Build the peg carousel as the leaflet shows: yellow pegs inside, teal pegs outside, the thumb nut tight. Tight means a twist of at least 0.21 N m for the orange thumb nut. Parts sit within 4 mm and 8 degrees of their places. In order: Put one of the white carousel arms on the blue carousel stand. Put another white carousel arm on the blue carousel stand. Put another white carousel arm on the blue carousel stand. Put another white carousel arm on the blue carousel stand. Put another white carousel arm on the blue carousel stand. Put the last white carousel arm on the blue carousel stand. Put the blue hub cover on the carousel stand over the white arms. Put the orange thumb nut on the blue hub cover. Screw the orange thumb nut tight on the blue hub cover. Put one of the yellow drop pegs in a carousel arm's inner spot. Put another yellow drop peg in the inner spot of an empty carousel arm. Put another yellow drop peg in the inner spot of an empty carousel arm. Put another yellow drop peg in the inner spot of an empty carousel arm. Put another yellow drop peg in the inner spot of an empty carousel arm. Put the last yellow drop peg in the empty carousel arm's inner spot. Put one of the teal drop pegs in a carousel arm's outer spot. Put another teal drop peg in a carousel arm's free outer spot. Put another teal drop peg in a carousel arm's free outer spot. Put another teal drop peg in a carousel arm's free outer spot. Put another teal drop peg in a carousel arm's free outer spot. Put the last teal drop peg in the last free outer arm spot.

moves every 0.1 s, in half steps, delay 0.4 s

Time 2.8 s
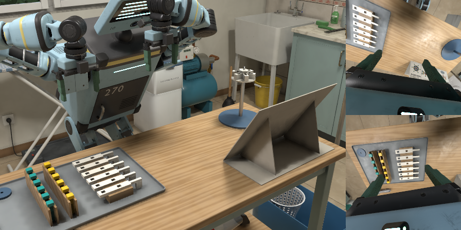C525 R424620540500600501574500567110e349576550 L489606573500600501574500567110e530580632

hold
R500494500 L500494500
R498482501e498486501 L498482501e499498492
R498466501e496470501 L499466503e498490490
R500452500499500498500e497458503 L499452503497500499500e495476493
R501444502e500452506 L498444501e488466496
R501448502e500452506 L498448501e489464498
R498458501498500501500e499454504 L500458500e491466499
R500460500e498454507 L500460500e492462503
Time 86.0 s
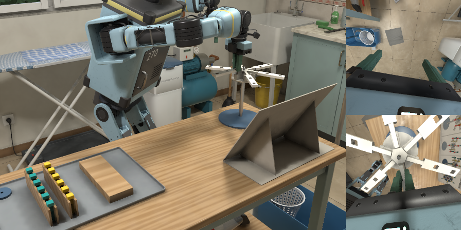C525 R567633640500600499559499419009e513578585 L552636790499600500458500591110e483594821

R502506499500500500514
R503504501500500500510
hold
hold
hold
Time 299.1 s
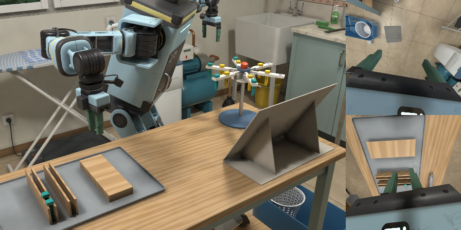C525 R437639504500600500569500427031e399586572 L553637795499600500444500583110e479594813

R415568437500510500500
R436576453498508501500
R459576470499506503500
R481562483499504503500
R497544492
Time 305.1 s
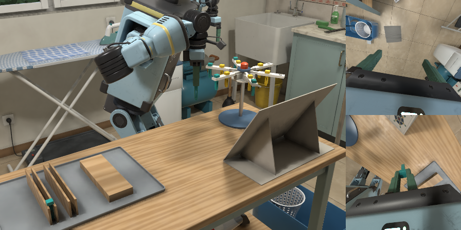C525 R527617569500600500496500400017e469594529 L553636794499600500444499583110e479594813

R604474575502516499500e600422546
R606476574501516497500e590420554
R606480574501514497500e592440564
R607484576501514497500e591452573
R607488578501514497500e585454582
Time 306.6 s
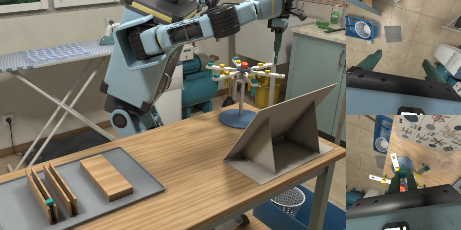C525 R607607628499600500461499408017e546569586 L553637795499600500444499583110e479594813

hold
hold
hold
R500500500
hold
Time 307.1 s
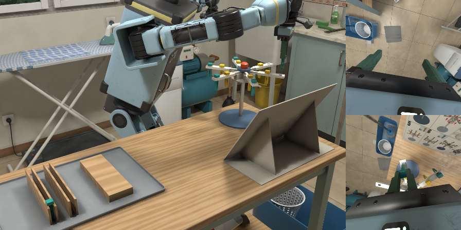C525 R612615630500600500460500408017e548572587 L553636794499600500444499583110e479594813

hold
R498502501
R496508501
R496516501
R498524501
R499522498
R502516499
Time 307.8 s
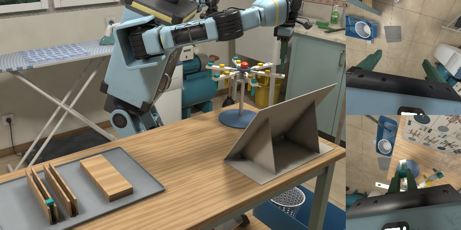C525 R611616631500600500460500408017e548573587 L553637795499600500444500583110e479594813

R502508499
hold
hold
hold
R500514500
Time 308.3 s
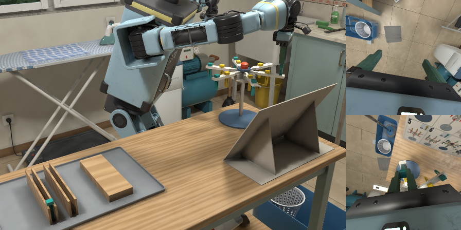C525 R611621630500600500460500408017e548575586 L553636795499600500444500583110e479594813

R500528500
R500540500
R500542500
R500538500
R500530500
R500520500
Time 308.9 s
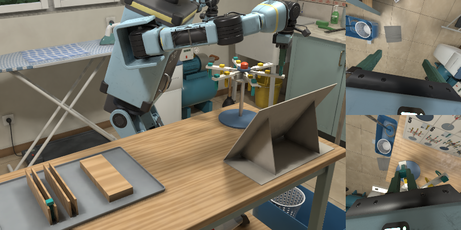C525 R611626630500600500460500408017e549578585 L553637795499600500444500583110e479594813

R500512500500502500515
R500506500500502500512
hold
hold
R500500500
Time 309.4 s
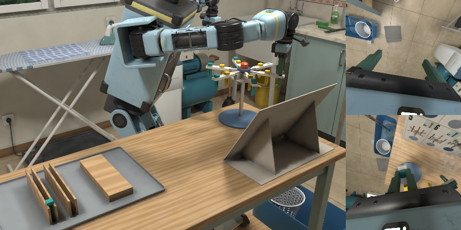C525 R611633630500600500460500409025e549581584 L553636795499600500444500583110e479594813

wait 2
R497474497500498500500
R488450490
R459446468500496500500
R429460445500494500500
R409474427500490500500e436482396
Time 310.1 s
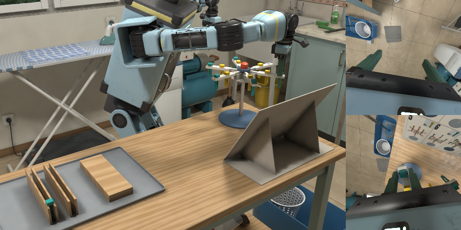C525 R611631630500600500460500408029e549581584 L553637795499600500444499583110e479594813

R398488420500490500500e425488393
R395496417501488502500e418498398
R396500419501488502500e412506406
R396500419499486503500e404508414
R396500419498486501500
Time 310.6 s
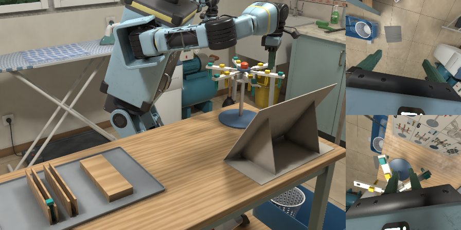C525 R589622613501600500467500406029e535575562 L553636794499600500444500583110e479594813

R393500418500486500500
R393502418501486502500
R395502417499484503500
R395504417499482503500
R396508419499482503500
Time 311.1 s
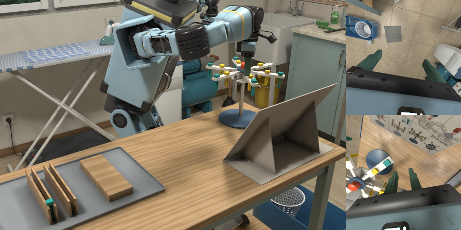C525 R564622593501600500477500403029e509578539 L553637795499600500444500583110e479594813

R393512418498484501504
R395516417498484501500
R396518419501482502500
R396520421499482503497
R398524420498482501500e366544536
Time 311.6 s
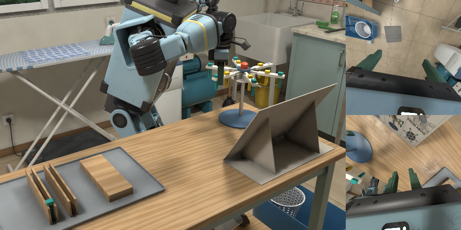C525 R536623572501600500492500400033e473586529 L553637795499600500444500583110e479594813

R398528420498482501500
R396528421501482502500e380520561
R396526421499482503500e385486570
R398526418498482501500e394458577
R398526420498482501500e412460575
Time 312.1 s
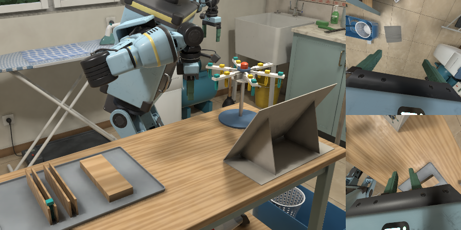C525 R509629550501600500509500400030e436598537 L553637795499600500444500583110e479595813

R398526420496482501504e434484565
R398526420498482501500e450502555
R398528420498482501500e463506545
R398528420498484501500e473506536
R401526421498484501505e483508523
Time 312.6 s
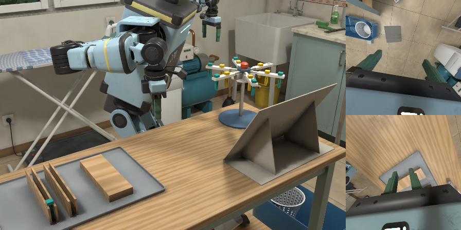C525 R481636529500600500525500403030e410592556 L553636795499600500444500583110e479594813

R399526422500484500505e491506512
R399528422500484500497e496506506
R401528421498486501500e504506494
R401528421499486503500e512508485
R403530421499486503500e518508474
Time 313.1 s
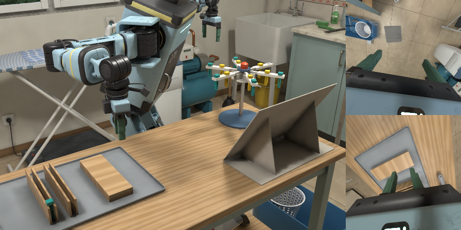C525 R451645505501600501541500409032e403594565 L553636795499600500444500583110e479594813

R405532422498488501500e524510468
R412540428498490501500e532512459
R420548433498490501500e542518451
R438558446498492501500e543524454
R458570462499494503500e541530461
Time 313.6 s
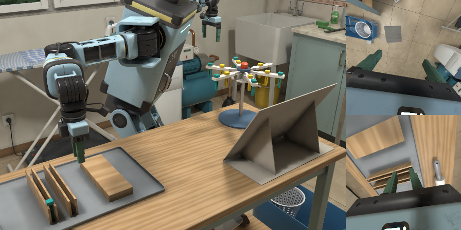C525 R427652486500600500551500414032e406596561 L553636795500600500444500583110e479594813

R478564476499494503500
R496550489
R503530497
R503512497
hold
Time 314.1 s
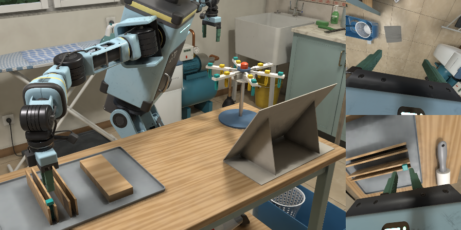C525 R411668473500600500557500418032e416602550 L553636794499600500444500583110e479594813

R502500499
hold
hold
hold
R501508497
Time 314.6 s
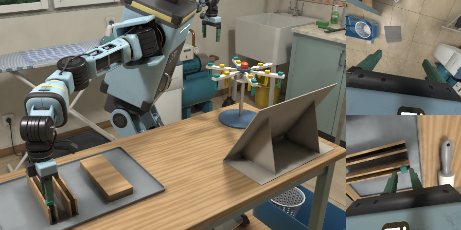C525 R411671473500600500557500418032e417604550 L553636795499600500444499583110e479594813

R503518497
R503520497
R502518499
R500516500
R500514500501500497477
R500510500
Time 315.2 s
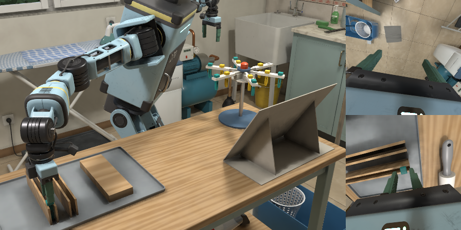C525 R412674473500600500557500418032e419605549 L553637795499600500444499583110e479594813

R500506500500500500500
R500502500
hold
hold
hold
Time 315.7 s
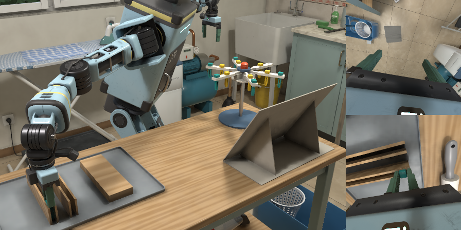C525 R412677473501600500557500418017e420607548 L553637795499600500444500583110e479594813

hold
R500476500
R500444500
R501412502e481462511
R509396507
R532400524e464444530
R556414543500500500500e456446542
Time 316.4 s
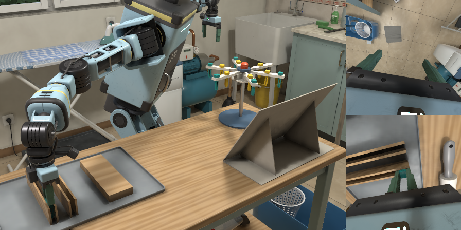C525 R412671473500600500557500418017e418603549 L553636794499600500444499583110e479594813

R577432559
R592448571
R598460577
R601466578e479490529
R601470578e486496520
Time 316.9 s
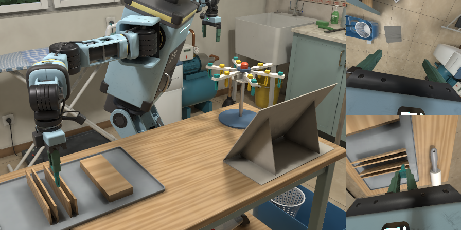C525 R425646483500600499557500418017e408591558 L553637795499600500444499583110e479594813

R601472578e493494511
R602470580e499490503
R602470580e506492493
R604470579e513492483
R604470579e520492473
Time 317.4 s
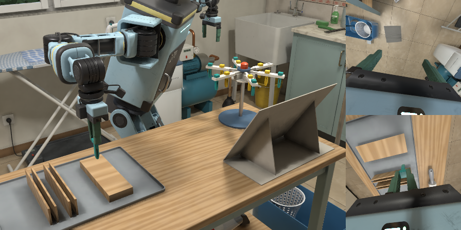C525 R451637504500600499557500418017e403587565 L553637795499600500444499583110e479594813

R604470579e529494464
R602472582e538498454
R602470582e550498445
R602470580e564502436
R604470579501498497500
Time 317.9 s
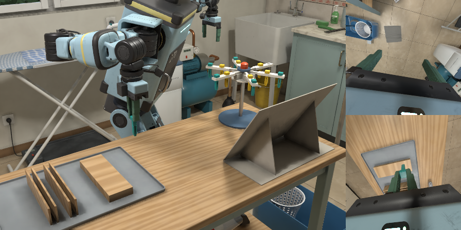C525 R475630523500600499557500418017e407584560 L553637795499600500444499583110e479594813

R604470579
R602472580502500499500
R600470581
R599470579504500499500
R599470579
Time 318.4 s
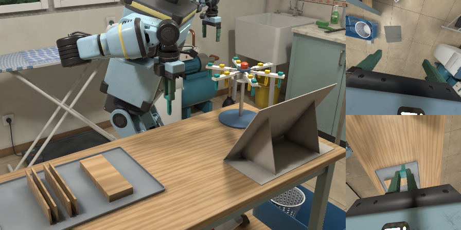C525 R505621547500600499557499418017e427585543 L553636795499600500444499583110e479594813

R599472579e673522477
R598474581e668502498
R596474586500500500500e650478513
R593480591e631454526
R588482595502498499500e611436536
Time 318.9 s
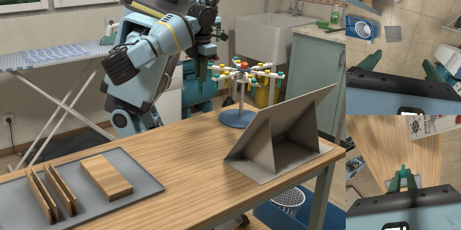C525 R529613566500600500557500418017e469592529 L553636794499600500444499583110e479594813

R585488599e599430544
R580492603e593428555
R578496603e589438563
R577498606e591462569
R575500607e593476579
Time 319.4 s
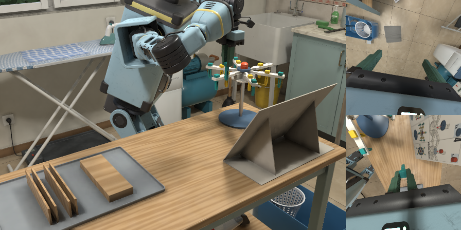C525 R553608590499600500558500418017e504580537 L553636795499600500444499583110e479594813

R574502609
R574500609
R573502607
R575502607
R575502607
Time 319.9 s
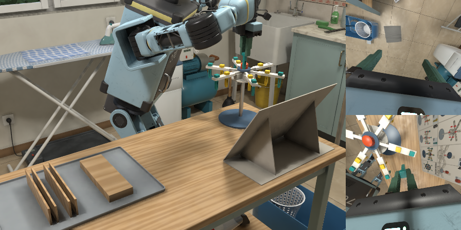C525 R575607622499600499558500418017e529569558 L553636794499600500444499583110e479594813

R575502607
R573504605
R571508602
R562520588
R550534567
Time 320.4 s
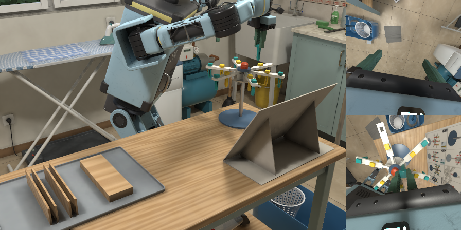C525 R593607648499600499558500418017e547567588 L553636794499600500444499583110e479594813

R532542540
R514540514
R506530498
hold
R499504498
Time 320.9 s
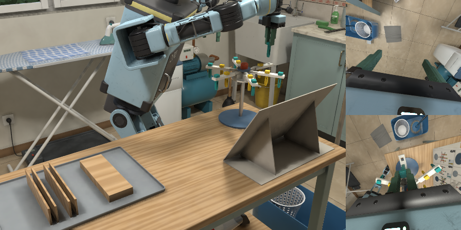C525 R606613669500600499558499418017e552571616 L553637795499600500444499583110e479594813

hold
hold
R502500499
hold
hold
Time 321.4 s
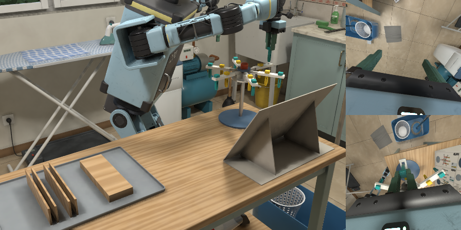C525 R607617669501600500558500418017e552573614 L553637795499600500444500583110e479594813

R501504502
R503506501
R502510499
R502510499
R502512499
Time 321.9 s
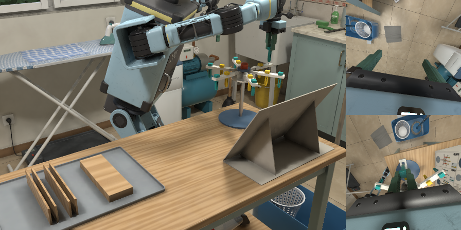C525 R607617669501600500558500418017e552574615 L553636795499600500444500583110e479594813

R500512500
R500508500
hold
hold
R498502501
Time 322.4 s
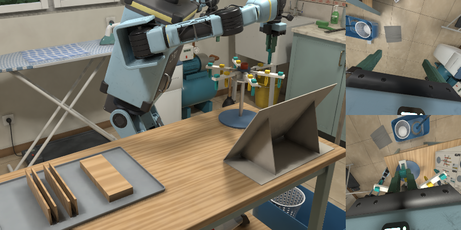C525 R607620669501600500558500418017e553575614 L553636795499600500444500583110e479594813

R498498501
hold
R501498502
R499502503
R498504501
hold
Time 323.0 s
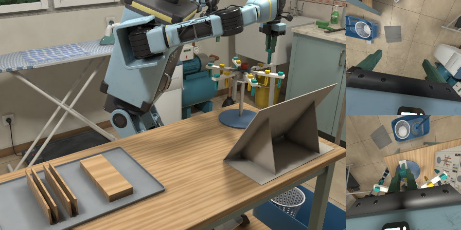C525 R607620669500600500558500418017e553575614 L553637795499600500444499583110e479594813

R500502500
R500504500
R500504500
hold
R500502500
